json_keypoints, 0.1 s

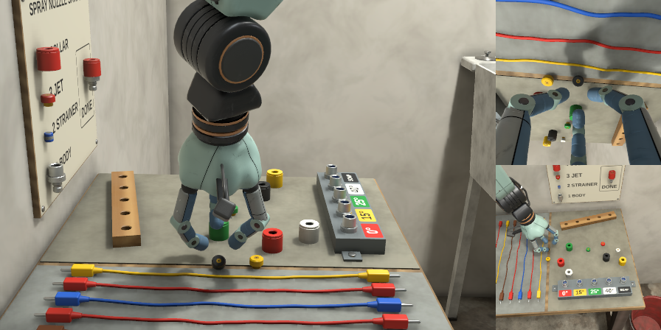R 407 -98 44, 9 -30 -95, 97 -19 15, 29, tips 0 -22 146, 19 11 146, -19 11 146. Camera 229 575 373, 19 -92 -33, -98 -21 2
{"arm": {"points": [395.4, -62.3, 158.3, 382.9, -93.8, 40.7, 430.2, -102.9, 48.2], "thumb": [0.0, -22.5, 146.1], "index": [19.2, 11.4, 146.4], "middle": [-19.0, 11.5, 146.2]}}

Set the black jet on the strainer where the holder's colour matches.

{"arm": {"points": [395.2, -62.3, 156.8, 382.8, -93.9, 39.2, 430.2, -102.9, 46.7], "thumb": [0.0, -22.6, 146.1], "index": [19.3, 11.5, 146.4], "middle": [-19.1, 11.6, 146.1]}}
